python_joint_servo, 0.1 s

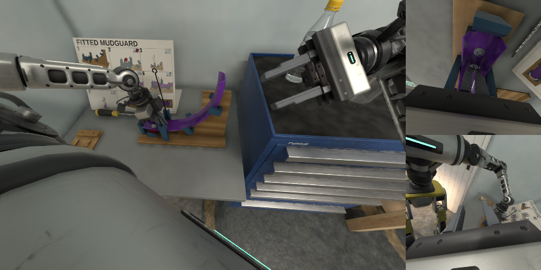R joints 63 13 -44 85 -50 95 84, 344 45 1112, -70 66 -26, 44 69 57, 40. L joints 19 90 -45 111 -85 51 133, 351 374 825, 16 -29 -94, 88 47 1, 8. Torso joints 397. Base. Head 31 53. Camera 103 39 1261, 52 32 -80, 52 -85 0
right.servo_j([1.093, 0.229, -0.774, 1.479, -0.881, 1.658, 1.474])
right.gripper.move(0.040)
left.servo_j([0.338, 1.568, -0.787, 1.936, -1.476, 0.897, 2.318])
left.gripper.move(0.008)
torso.move(0.397)
base.move(0.000, 0.000, 0.000)
head.move(0.549, 0.922)

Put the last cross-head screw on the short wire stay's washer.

left.servo_j([0.334, 1.563, -0.790, 1.932, -1.481, 0.892, 2.317])
left.gripper.move(0.000)
